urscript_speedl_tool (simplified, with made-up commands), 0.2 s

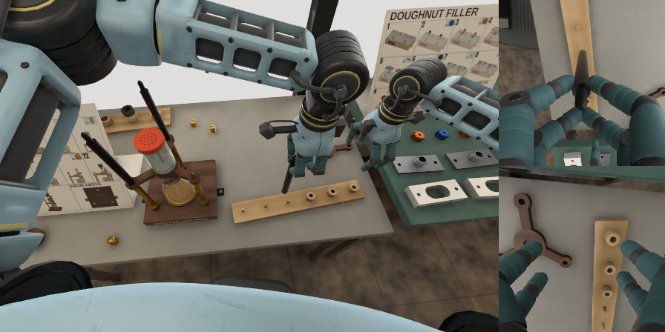R 304 487 343, -1 100 -1, 19 -1 -98, 75, tips 19 -46 131, 19 45 131, -19 46 131, -19 -46 131. L 107 394 247, 1 100 0, -6 0 100, 10, tips 18 12 130, 19 -13 130, -19 -6 127, -19 5 128. Base. Camera 619, 0 85 52, 100 0 0

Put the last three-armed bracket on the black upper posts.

right: speedl(in_tool([-0.029, -0.150, 0.084, -0.04, 0.02, -0.64]), a=5)
right: rq_move(85)
right: set_thumb([0.000, 0.000, 0.000])
right: set_index([0.000, 0.000, 0.000])
right: set_middle([0.000, 0.000, 0.000])
right: set_ring([0.000, 0.000, 0.000])
left: speedl(in_tool([0.187, 0.009, -0.140, -0.01, 0.03, 0.00]), a=5)
left: rq_move(255)
left: set_thumb([0.000, 0.000, 0.000])
left: set_index([0.000, 0.000, 0.000])
left: set_middle([0.000, 0.000, 0.000])
left: set_ring([0.000, 0.000, 0.000])
set_base([0.000, 0.000, 0.00])
